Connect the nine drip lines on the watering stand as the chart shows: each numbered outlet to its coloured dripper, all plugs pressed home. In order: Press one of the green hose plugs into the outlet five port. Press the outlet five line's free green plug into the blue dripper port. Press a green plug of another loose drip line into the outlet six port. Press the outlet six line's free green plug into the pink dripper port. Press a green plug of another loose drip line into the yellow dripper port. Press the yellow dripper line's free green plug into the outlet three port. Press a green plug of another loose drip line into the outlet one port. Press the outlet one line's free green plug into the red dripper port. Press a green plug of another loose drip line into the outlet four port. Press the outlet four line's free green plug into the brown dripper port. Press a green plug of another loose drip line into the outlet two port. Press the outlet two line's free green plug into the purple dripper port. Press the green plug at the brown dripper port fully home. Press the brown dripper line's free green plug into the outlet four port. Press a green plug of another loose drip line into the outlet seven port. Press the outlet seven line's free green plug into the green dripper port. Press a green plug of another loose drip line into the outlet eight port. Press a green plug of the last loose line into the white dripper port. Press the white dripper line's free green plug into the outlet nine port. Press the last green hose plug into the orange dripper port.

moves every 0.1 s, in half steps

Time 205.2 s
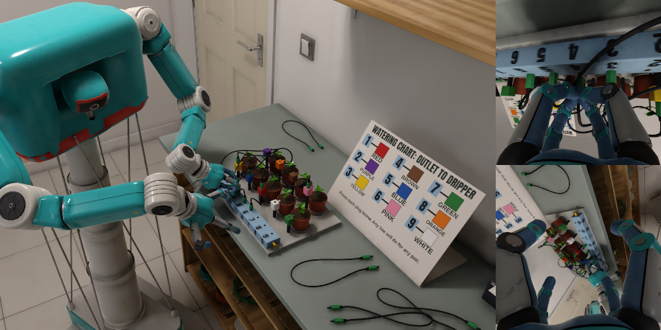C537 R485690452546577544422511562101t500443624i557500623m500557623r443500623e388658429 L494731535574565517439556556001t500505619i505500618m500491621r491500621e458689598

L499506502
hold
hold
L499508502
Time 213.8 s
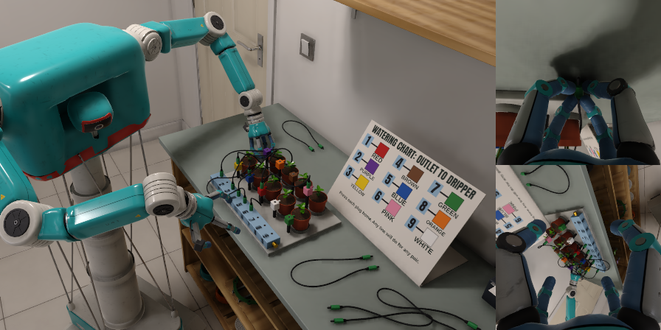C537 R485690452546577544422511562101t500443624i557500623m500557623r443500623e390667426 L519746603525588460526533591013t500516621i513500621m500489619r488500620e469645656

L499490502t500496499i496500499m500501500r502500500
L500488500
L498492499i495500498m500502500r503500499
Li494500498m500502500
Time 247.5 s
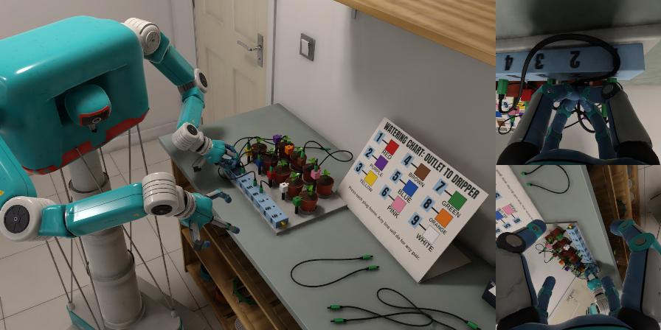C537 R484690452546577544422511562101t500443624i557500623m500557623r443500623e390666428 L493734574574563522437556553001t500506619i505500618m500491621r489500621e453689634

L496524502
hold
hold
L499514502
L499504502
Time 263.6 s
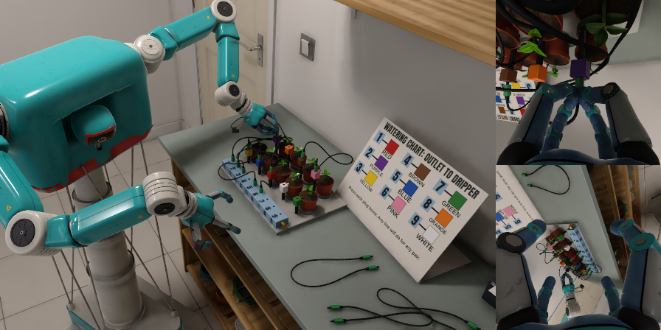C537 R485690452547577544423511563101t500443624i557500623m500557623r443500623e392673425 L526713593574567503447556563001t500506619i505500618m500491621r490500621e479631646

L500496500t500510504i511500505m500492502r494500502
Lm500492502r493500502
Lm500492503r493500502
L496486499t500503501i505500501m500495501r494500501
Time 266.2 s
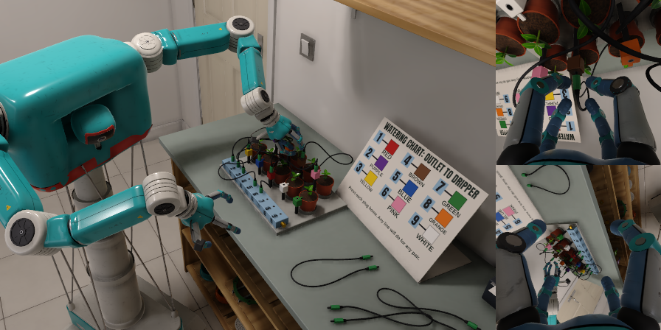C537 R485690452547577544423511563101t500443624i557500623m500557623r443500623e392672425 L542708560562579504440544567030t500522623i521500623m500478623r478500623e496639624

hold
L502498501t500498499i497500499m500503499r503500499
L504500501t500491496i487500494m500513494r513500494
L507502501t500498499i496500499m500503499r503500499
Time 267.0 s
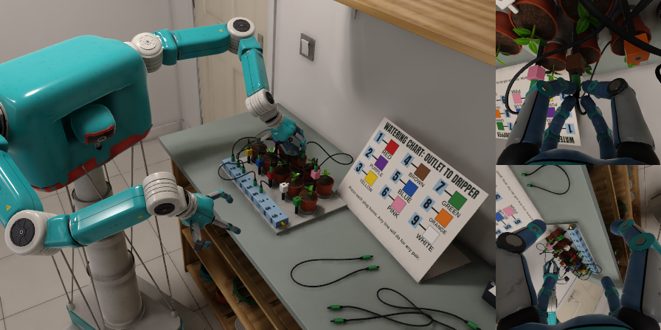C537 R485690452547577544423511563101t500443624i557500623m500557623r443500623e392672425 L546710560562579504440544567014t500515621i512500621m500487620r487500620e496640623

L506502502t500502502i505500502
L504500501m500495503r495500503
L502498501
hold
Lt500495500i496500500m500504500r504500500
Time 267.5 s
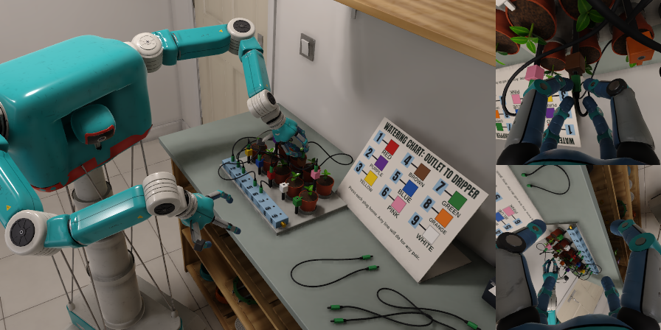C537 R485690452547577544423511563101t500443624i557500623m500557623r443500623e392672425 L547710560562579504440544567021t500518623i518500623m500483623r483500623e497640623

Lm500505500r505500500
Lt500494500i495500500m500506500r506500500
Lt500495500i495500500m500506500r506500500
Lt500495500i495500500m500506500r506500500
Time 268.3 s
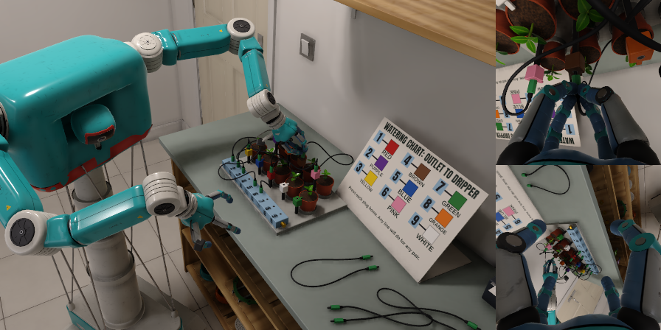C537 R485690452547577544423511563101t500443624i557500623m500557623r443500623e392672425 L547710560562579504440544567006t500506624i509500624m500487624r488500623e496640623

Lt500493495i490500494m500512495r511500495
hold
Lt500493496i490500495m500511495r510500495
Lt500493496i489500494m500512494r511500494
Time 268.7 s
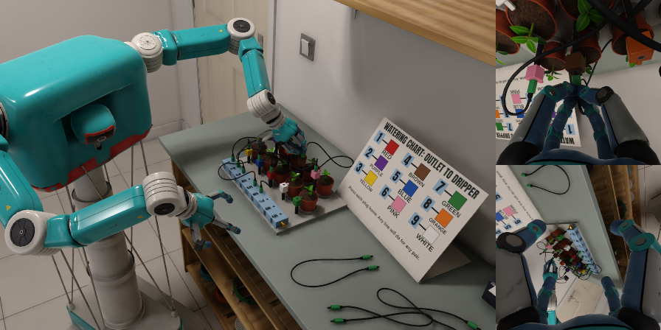C537 R485690452547577544423511563101t500443624i557500623m500557623r443500623e392672425 L547710560562579503440544567001t500505623i507500623m500490623r491500623e497640623

Lt500492496i488500494m500513494r513500494
Lt500491495i487500493m500514493r514500493
Lt500490494i486500491m500515491r515500491
Lt500489494i485500491m500517490r516500491
Lt500489493i484500489m500518489r518500489
Lt500488492i483500489m500519488r519500488
L499498502t500487492i481500488m500520487r520500487
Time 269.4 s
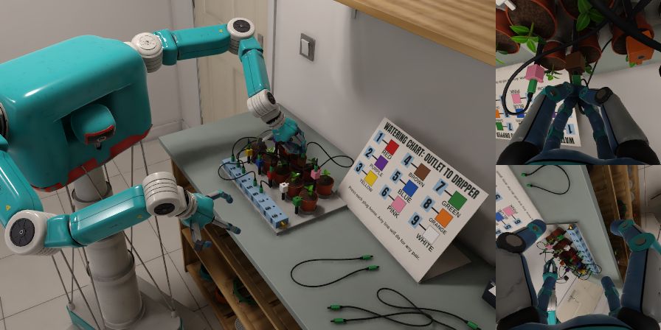C537 R485690452547577544423511563101t500443624i557500623m500557623r443500623e392672425 L547710560562579503441544567000t500504623i507500623m500491624r491500623e496640623

L499494502t500487491i480500487m500521486r521500486
L499488502t500486491i479500486m500522485r522500485
Lt500488492i482500488m500520487r519500488
Lt500490494i484500490m500518489r517500490
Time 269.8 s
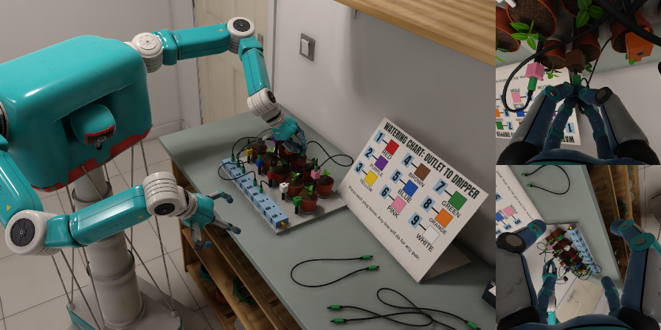C537 R485690452547577544423511563101t500443624i557500623m500557623r443500623e392672425 L547709560562579503440544567000t500504622i507500623m500491623r491500623e496639623

L493496499506500489500
L490496497511500478500t500487492i481500488m500520487r520500487
L488498495512500473500t500485490i478500485m500523484r523500484
L488498495510500475500
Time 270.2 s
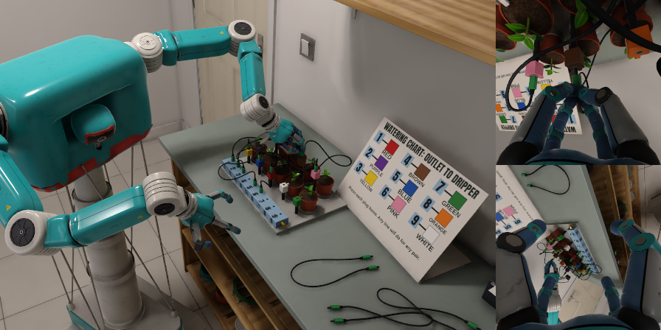C537 R485690452547577544423511563101t500443624i557500623m500557623r443500623e392672425 L546709560571570508446547570000t500504623i507500623m500491623r491500623e497642621

L491498498507500485500
hold
hold
hold
hold
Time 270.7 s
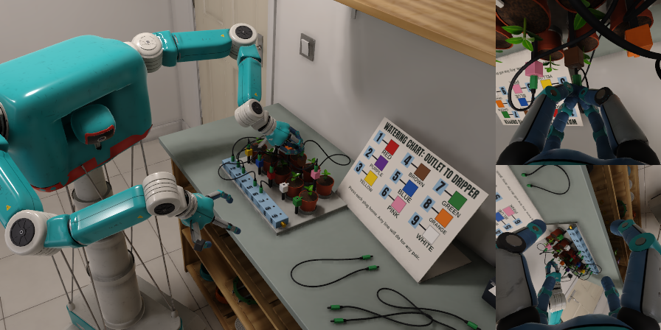C537 R485690452547577544423511563101t500443624i557500623m500557623r443500623e392672425 L545709560575565510449548572000t500504622i507500623m500491623r491500623e498643619

L497500500500500487500
L497502500499500479500
L496506499499500486500
L497506500
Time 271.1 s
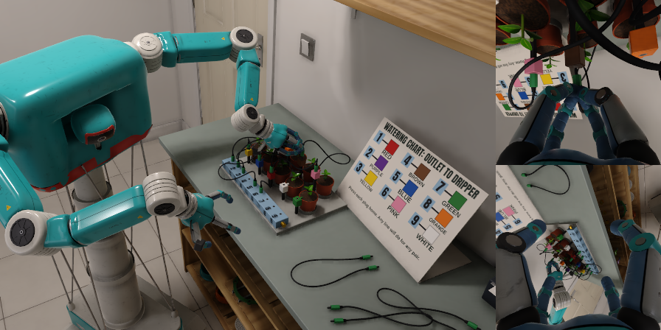C537 R485690452547577544423511563101t500443624i557500623m500557623r443500623e392672425 L545709559581558510454553571000t500503622i507500623m500491623r491500623e498646619

L499508502
L499510502
L499508502500500500500t500485489i477500483m500524482r524500482
Lt500483488i474500481m500527480r527500480
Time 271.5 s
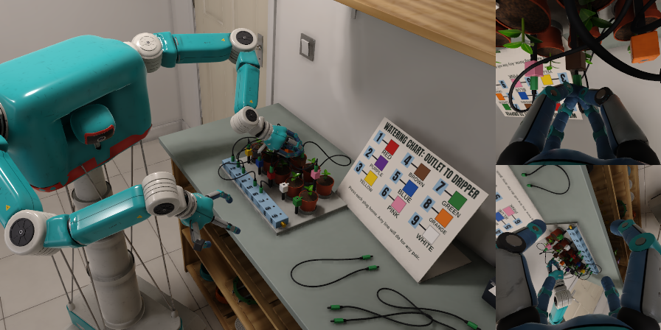C537 R485690452547577544423511563101t500443624i557500623m500557623r443500623e392672425 L545710559582557510455553571000t500503622i507500623m500491623r491500623e498647618

Lt500481486i472500478m500529477r529500477
Lt500480485i471500476m500531475r531500475
L497504503
L497510503
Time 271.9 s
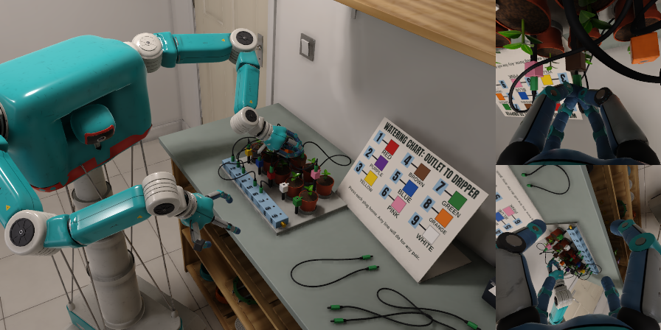C537 R485690452547577544423511563101t500443624i557500623m500557623r443500623e392672425 L544711559582556510455554571000t500502622i507500623m500491623r491500623e498647618

L499516502
L499522502
L497528503
L497532503e502512491
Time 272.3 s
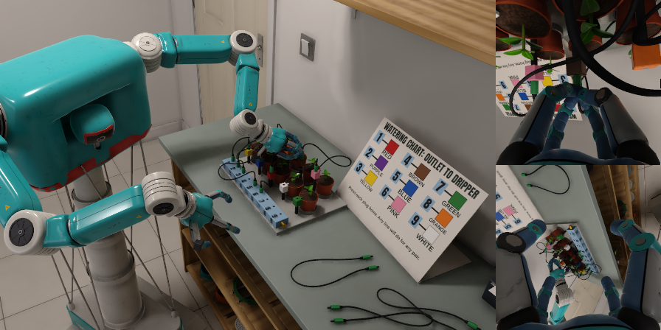C537 R485690452547577544423511563101t500443624i557500623m500557623r443500623e392672425 L544712559583555510455554571000t500502622i507500622m500491624r491500623e498649618

L497528503e502510491
L497528503e501508496
Lt500482486
hold
hold
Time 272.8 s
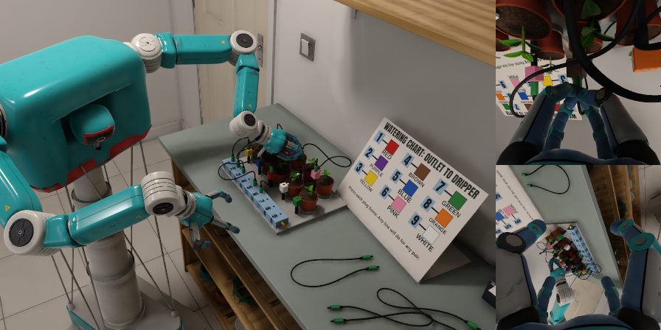C537 R485690452547577544423511563101t500443624i557500623m500557623r443500623e392673425 L544713559583555510456555571000t500502621i507500623m500491624r491500623e498649617

L497514503
L497506503
L499500502
L499496502
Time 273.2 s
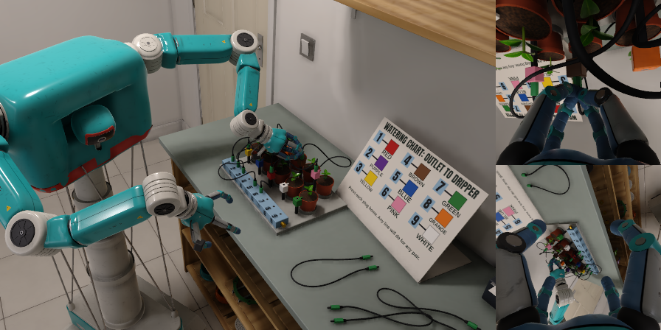C537 R485690452547577544423511563101t500443624i557500623m500557623r443500623e392673425 L544713559582556510455553571000t500502621i507500623m500491624r491500623e498648617

hold
Lt500484488i474500480m500528478r528500479
Lt500488492i478500485m500524484r523500484
hold
Li479500485m500523484
Lt500493495i485500490m500517489r516500490
Lt500505499i498500497m500504496r503500496
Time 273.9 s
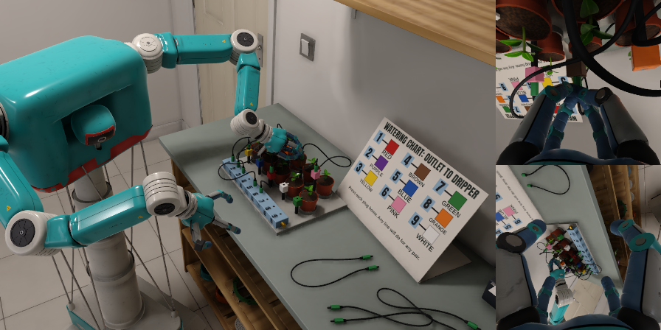C537 R485690452547577544423511563101t500443624i557500623m500557623r443500623e392673425 L544713559581557510454553571000t500503622i507500623m500491624r491500623e498648617

Lt500513501i508500500m500494499r494500500
Lt500512501i509500500m500493499r492500500
L497496503m500492501r492500501
Lm500495501r495500501
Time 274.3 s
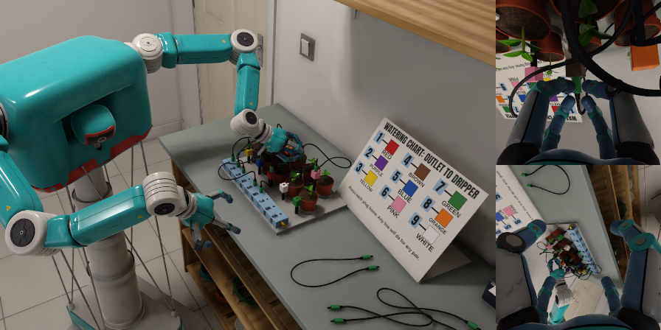C537 R485690452547577544423511563101t500443624i557500623m500557623r443500623e392673425 L544713559581557510454553571018t500516623i515500622m500484623r484500623e498648618

Li502500501m500498501r499500501
L496494499t500502500i502500500m500499500r499500500
L487474497i502500500m500499500
L474448494499498502500
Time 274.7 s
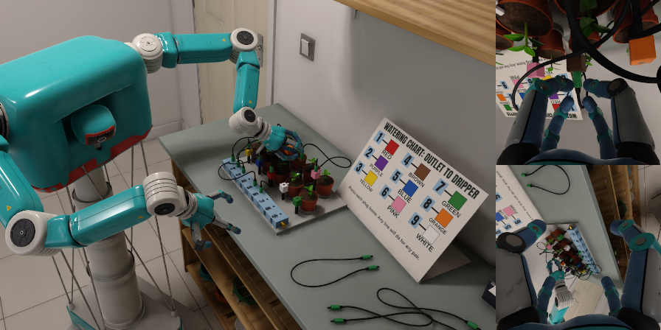C537 R485690452546577544423511563101t500443624i557500623m500557623r443500623e392673425 L543709559581557510454553571022t500518623i517500623m500483623r483500623e498647618

L456424481494494511500
L441412464488490521500t500504500i505500500m500495500r495500500
L437438435481482539500t500513500i513500500m500487500r487500500e515468460
L443480412478476552500t500520500i521500500m500479500r479500500e522490430
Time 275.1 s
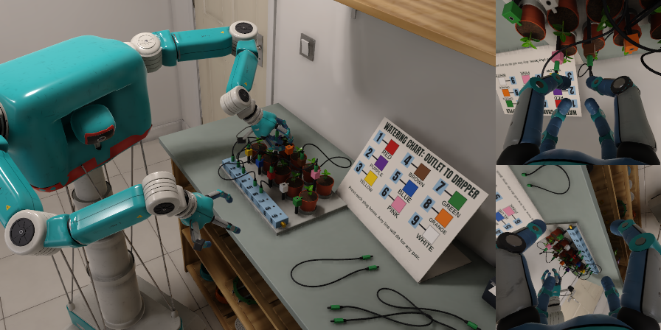C537 R485690452547577544423511563101t500443624i557500623m500557623r443500623e392673425 L531696548567574510437549560036t500525623i524500623m500476623r476500623e499640615

L458526400478472555500t500525500i526500500m500474500r474500500
L474560403481472552500t500522500i523500500m500477500r477500500
L483582411482472550500t500514500
L487590422485474547500i508500500
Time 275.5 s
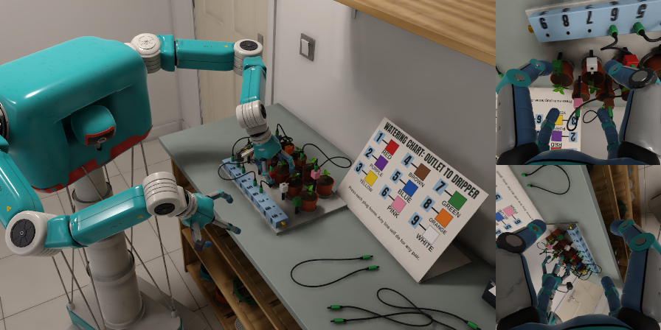C537 R485690452547577544423511563101t500443624i557500623m500557623r443500623e392673425 L525711528532594509412526539085t500550623i549500623m500451623r452500623e503648597

L493588437490476541500
L497580453493480531500r498500500
L497566472496490517500
L497550487
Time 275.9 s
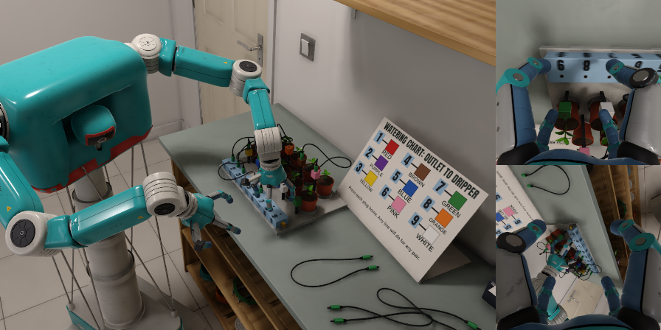C537 R485690452547577544423511563101t500443624i557500623m500557623r443500623e392673425 L524727519512599507404509527088t500551623i550500623m500450623r450500623e501660585

L497526497
hold
L500498500
hold
hold
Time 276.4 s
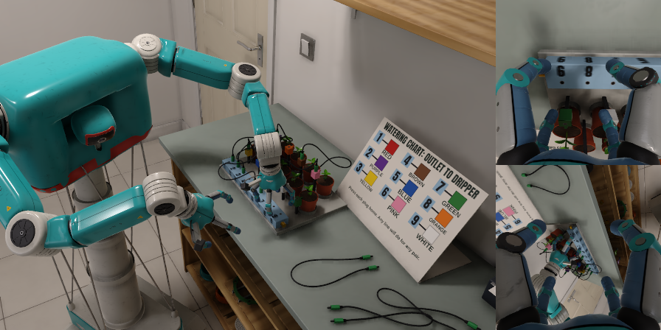C537 R485690452547577544423511563101t500443624i557500623m500557623r443500623e392673425 L524730519512599507404510528088t500551623i550500623m500450623r449500623e500662583

L499510502
L499526502498498499500
L499534502e495512496
L499532502
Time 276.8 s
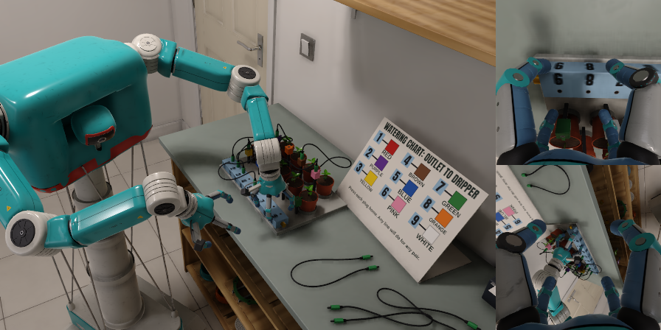C537 R485690452547577544423511563101t500443624i557500623m500557623r443500623e392673425 L524736519513599507404510527088t500551623i550500623m500450623r449500623e499664583

L497526500
L499526502
L499522502
L499516502
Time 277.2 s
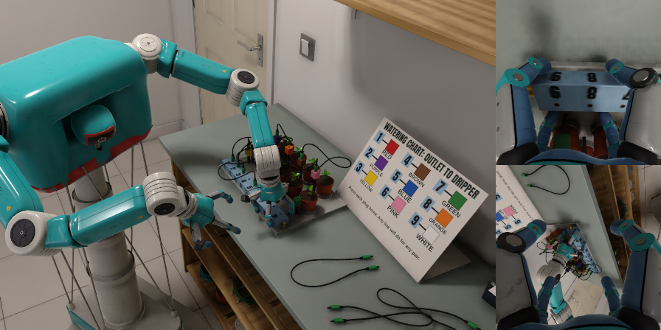C537 R485690452547577544423511563101t500443624i557500623m500557623r443500623e392673425 L524742519513599507404510527088t500551623i550500623m500450623r449500623e498667582

L499508502
hold
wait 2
L498496499t500495500i495500500m500505500r504500500
L498496499500502503500t500490500i491500500m500509500r509500500
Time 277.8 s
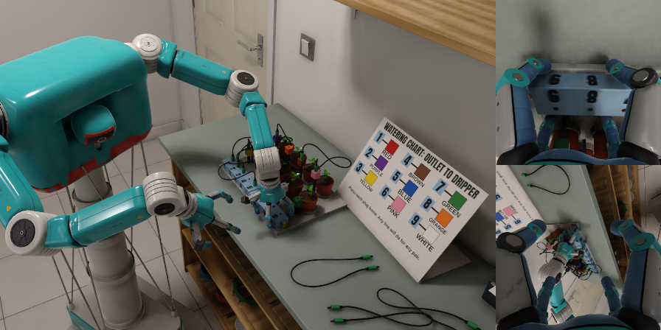C537 R485690452547577544423511563101t500443624i557500623m500557623r443500623e392673425 L524742519513599507404510527086t500550623i550500623m500450623r450500623e498667581

Lt500488500i488500500m500512500r512500500
Lt500489500i489500500m500511500r512500500
Lt500492499i487500498m500513498r512500498
Lt500481495i471500491m500529491r529500491
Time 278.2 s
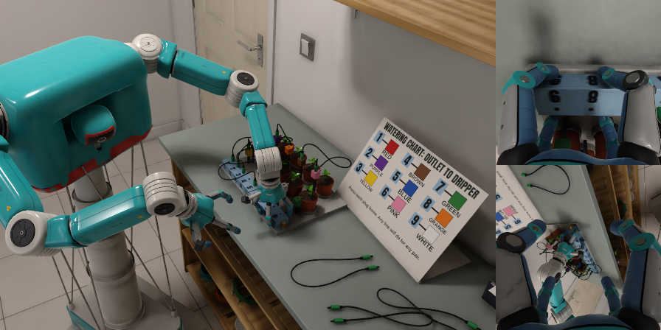C537 R485690452547577544423511563101t500443624i557500623m500557623r443500623e392673425 L524742519511599507404509528063t500538623i539500623m500461623r460500623e498667581

Lt500470487i457500479m500543479r544500479
Lt500468485i455500476m500545476r545500476
Lt500472488i458500479m500541479r542500480
Lt500475490i461500482m500538482r539500482
Lt500477491i463500484m500536484r536500484
Lt500478492i464500485m500534485r535500486
Li465500486m500534486r534500486
L497494497
L495494493
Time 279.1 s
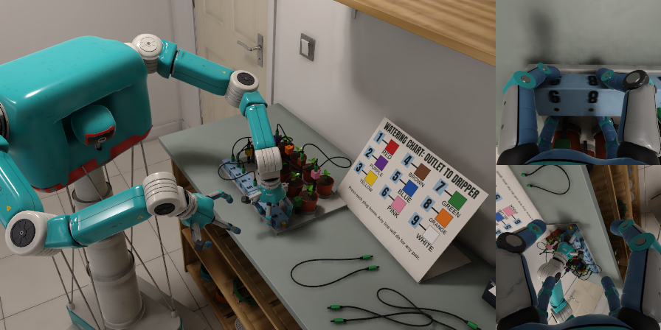C537 R485690452547577544423511563101t500443624i557500623m500557623r443500623e392673425 L524743519511599507404509528061t500537622i538500623m500463623r462500623e498668581

L493494486
L491494480
L489494470
L483494460498498499500
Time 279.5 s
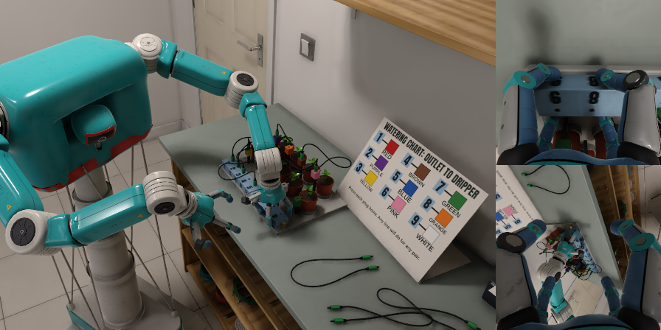C537 R485690452547577544423511563101t500443624i557500623m500557623r443500623e392673425 L524743518511599508404509528061t500536622i537500622m500462623r460500623e498668579

L480494449
L477494440
R498500493500500500500 L474494431t500482494i469500488m500535486r536500486
R498500493 L471494429m500535486
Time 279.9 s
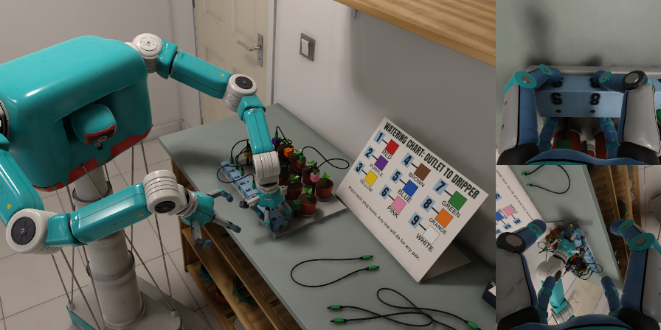C537 R485690452546577544423511563101t500443624i557500623m500557623r443500623e392673425 L522743512511599508404509527059t500533621i536500622m500461623r458500623e496669574

L478494445i470500489m500534487r536500487
L479494454t500483495
L478494451
L476494447497496500500
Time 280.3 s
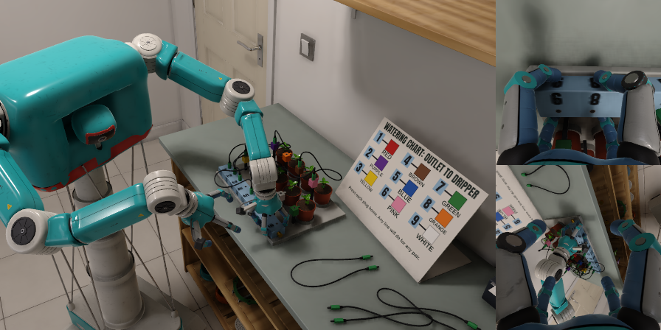C537 R485690452546577543423511563101t500443624i557500623m500557623r443500623e392673425 L520743506511599508404509528060t500533622i536500622m500461623r458500623e494669568

L476494447
L479494454t500484495i471500490m500533488r535500488
L479494459
L481494463t500485495i473500490m500532489r533500489
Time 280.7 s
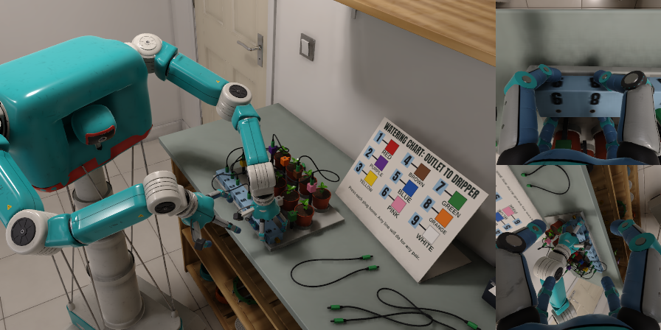C537 R485690452546577543423511563101t500443624i557500623m500557623r443500623e392673425 L518743501511599509404508527059t500533622i536500622m500461623r458500623e492669562

L481494466m500531489
L485494472t500486495i473500491
hold
hold
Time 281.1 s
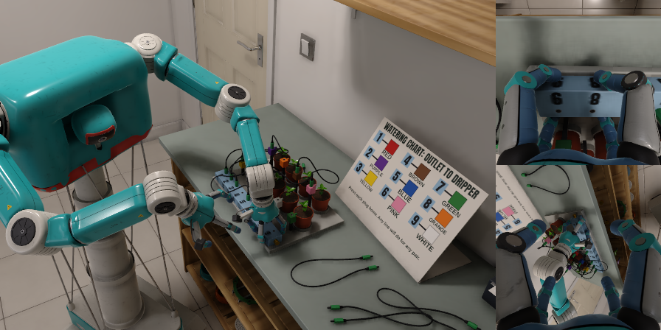C537 R485690452546577543423511563101t500443624i557500623m500557623r443500623e392673425 L518743499511599509404508527060t500533622i536500622m500461623r458500623e491669561

hold
hold
hold
hold
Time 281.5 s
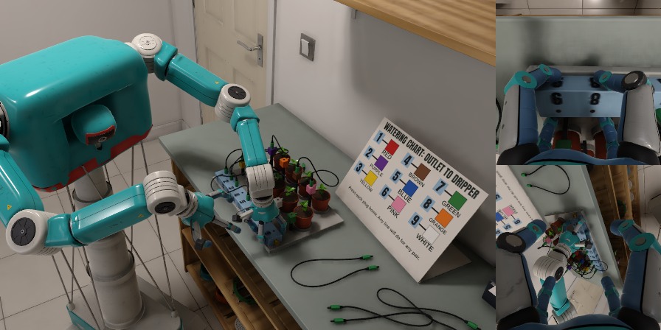C537 R485690452546577543423511563101t500443624i557500623m500557623r443500623e392673425 L518743499511599509404508527060t500533622i536500622m500461623r458500623e491669561

hold
hold
hold
hold
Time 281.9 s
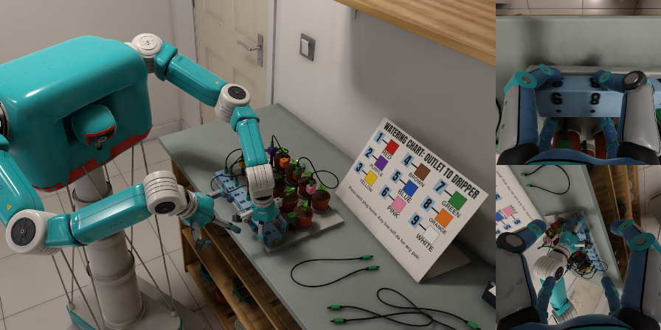C537 R485690452546577543423511563101t500443624i557500623m500557623r443500623e392673425 L518743499511599509404508527060t500533622i536500622m500461623r458500623e491669561

hold
hold
hold
hold
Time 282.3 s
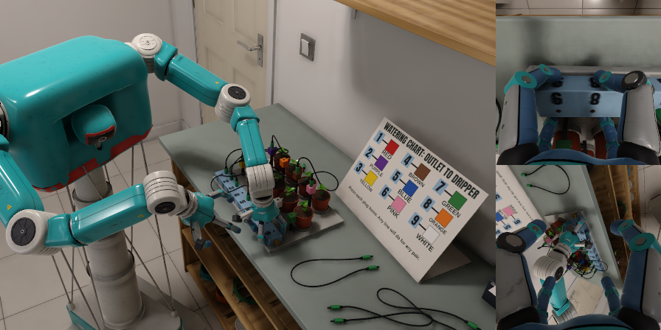C537 R485690452546577543423511563101t500443624i557500623m500557623r443500623e392673425 L518743499511599509404508527060t500533622i536500622m500461623r458500623e491669561

hold
hold
hold
hold
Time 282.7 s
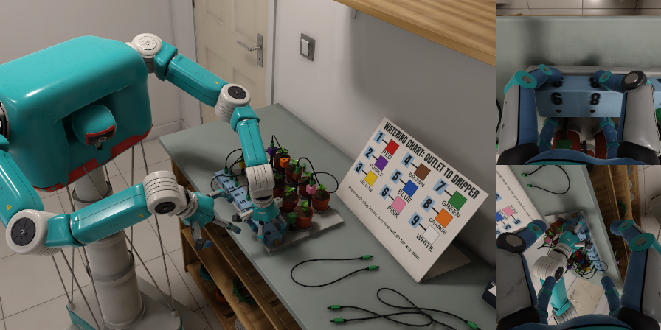C537 R485690452546577543423511563101t500443624i557500623m500557623r443500623e392673425 L518743499511599509404508527060t500533622i536500622m500461623r458500623e491669561

hold
hold
hold
hold
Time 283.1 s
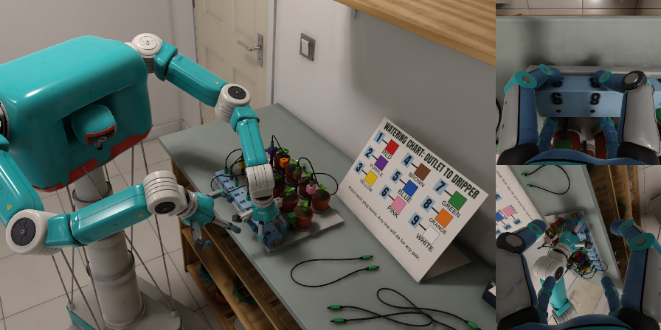C537 R485690452546577543423511563101t500443624i557500623m500557623r443500623e392673425 L518743499511599509404508527060t500533622i536500622m500461623r458500623e491669561

hold
hold
hold
hold
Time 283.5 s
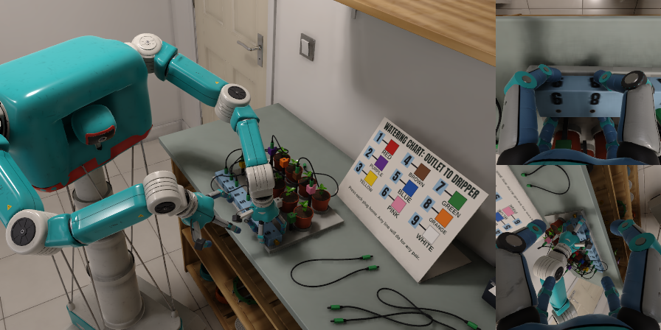C537 R485690452546577543423511563101t500443624i557500623m500557623r443500623e392673425 L518743499511599509404508527060t500533622i536500622m500461623r458500623e491669561

hold
hold
hold
hold
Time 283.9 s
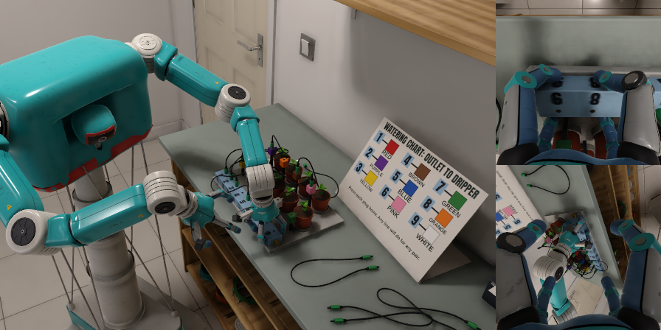C537 R485690452546577543423511563101t500443624i557500623m500557623r443500623e392673425 L518743499511599509404508527060t500533622i536500622m500461623r458500623e491669561

hold
hold
hold
hold
